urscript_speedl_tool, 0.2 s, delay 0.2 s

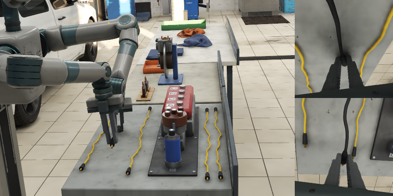R -170 641 1545, 10 99 -8, 98 -11 -15, 15. L -179 748 1960, -5 88 47, -99 0 -11, 15. Base. Camera 766, -2 30 95, 100 6 0

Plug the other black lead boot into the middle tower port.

speedl(in_tool([-0.008, 0.054, -0.029, -0.01, 0.04, 0.03]), a=5) # right
rq_move(255) # right
speedl(in_tool([-0.030, -0.002, -0.060, -0.01, 0.04, -0.02]), a=5) # left
rq_move(255) # left
set_base([0.000, 0.000, 0.00])
